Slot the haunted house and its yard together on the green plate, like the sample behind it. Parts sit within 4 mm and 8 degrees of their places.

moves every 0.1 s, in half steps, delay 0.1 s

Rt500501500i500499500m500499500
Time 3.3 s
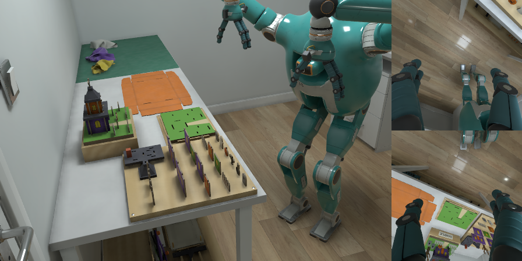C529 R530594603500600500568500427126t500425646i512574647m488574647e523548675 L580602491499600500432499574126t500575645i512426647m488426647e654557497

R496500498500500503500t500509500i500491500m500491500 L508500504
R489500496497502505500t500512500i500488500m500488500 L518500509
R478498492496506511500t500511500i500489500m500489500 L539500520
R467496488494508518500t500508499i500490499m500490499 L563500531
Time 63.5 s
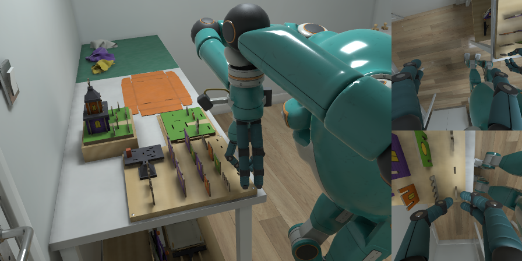C529 R524643455499600501597501525013t500485645i512515647m488514646e503566525 L516589388499600501502499600126t500575645i512426647m488426647e558557331

R499536498
R499540498
R498532501
R500520500
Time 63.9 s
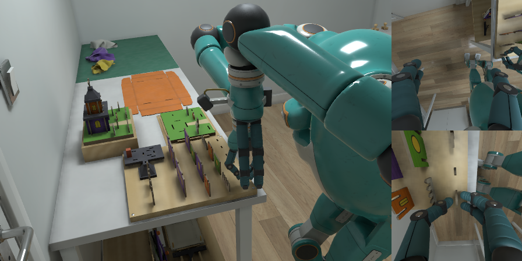C529 R524651455499600501597500525013t500485645i512515647m488514646e502571524 L516589388499600501502499600126t500575645i512426647m488426647e558557331

R500510500
hold
hold
Rt500504500i500496500m500497500
Rt500505500i500495500m500496500
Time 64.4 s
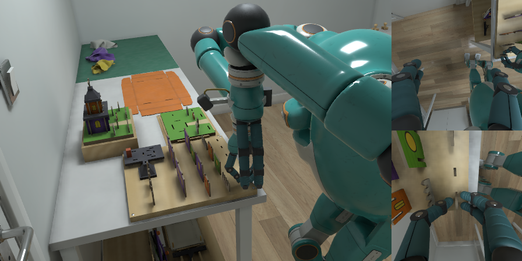C529 R524652455499600500597501525012t500485645i512514647m488514646e502571524 L516589388499600501502499600126t500575645i512426647m488426647e558557331

Ri500495500
Rt500505500i500495500m500496500
Rt500505500i500495500m500496500
Rt500505500i500495500m500496500
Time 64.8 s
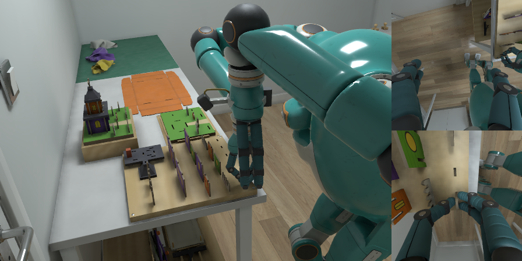C529 R524652455499600500597501525002t500491646i512509647m488510647e502571524 L516589388499600501502499600126t500575645i512426647m488426647e558557331

Rt500501499i500498499m500499500
Rt500504498i500496498m500497499
Rt500508496i500494497m500495498
Rt500509496i500494497m500494497
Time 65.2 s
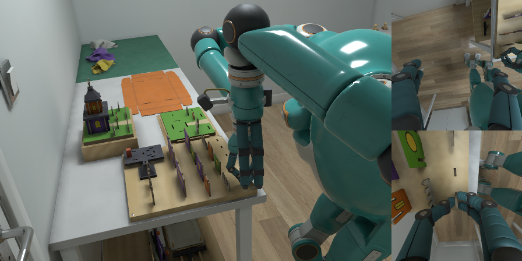C529 R524652455499600500597501525001t500491646i512508647m488510647e502571524 L516589388499600501502499600126t500575645i512426647m488426647e558557331

Rt500510496i500493497m500493497
Rt500509496
hold
hold
R500492500
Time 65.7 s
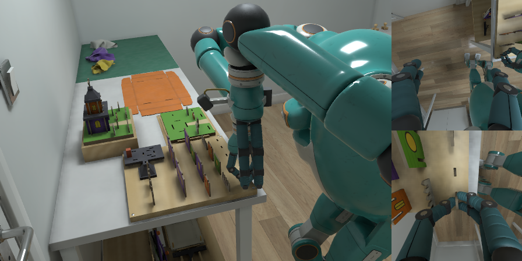C529 R524652455499600500597501525000t500492645i512508647m488509646e502571524 L516589388499600501502499600126t500575645i512426647m488426647e558557331

R500482500
R500474500
R500468503
R497466513
